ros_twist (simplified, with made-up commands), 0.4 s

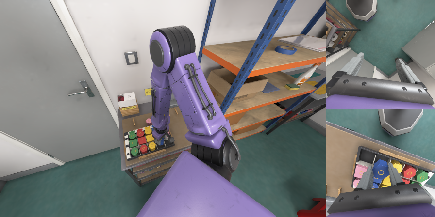R 320 -309 872, 0 1 -100, 4 100 1, 43. L 429 402 1228, 0 0 -100, 0 100 0, 94. Base. Head -50 47. Camera 101 -62 1507, 44 -53 -73, -77 -64 0

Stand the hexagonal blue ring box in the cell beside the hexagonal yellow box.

right_twist: {linear: {x: -0.001, y: 0.001, z: -0.049}, angular: {x: 0.00, y: 0.00, z: 0.00}}
right_gripper: {position: 0.038}
left_twist: {linear: {x: 0.000, y: 0.000, z: 0.000}, angular: {x: 0.00, y: 0.00, z: 0.00}}
left_gripper: {position: 0.094}
cmd_vel: {linear: {x: 0.000, y: 0.000}, angular: {z: 0.000}}
head: {pan: 0.00, tilt: 0.00}
